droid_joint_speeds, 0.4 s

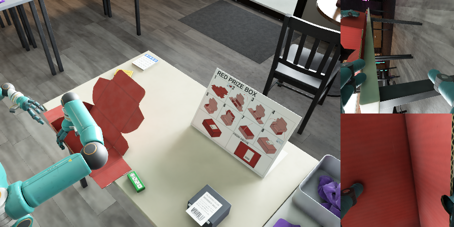R joints 126 44 -77 96 106 -89 -89, 464 2 826, -14 3 -99, -97 19 14, 101, tips 0 -61 144, 12 55 146, -12 59 146. L joints 20 59 18 93 129 -78 -83, 445 331 747, 24 -92 -31, -8 30 -95, 96, tips 0 57 145, 12 -56 146, -12 -56 147. Torso joints 306. Base. Camera 164 -921 1913, 48 50 -72, 73 -68 2

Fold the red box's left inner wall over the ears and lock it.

[0.00, 0.00, 0.00, 0.00, 0.00, 0.00, 0.00, 0.32, 0.000, 0.000, 0.000, 0.000, 0.000, 0.000, 0.000, 0.000, 0.000, 0.03, -0.21, -0.19, 0.26, -0.19, 0.26, 0.08, 0.24, 0.000, 0.000, 0.000, 0.000, 0.000, 0.000, 0.000, 0.000, 0.000, 0.001, 0.000, 0.000, 0.000]
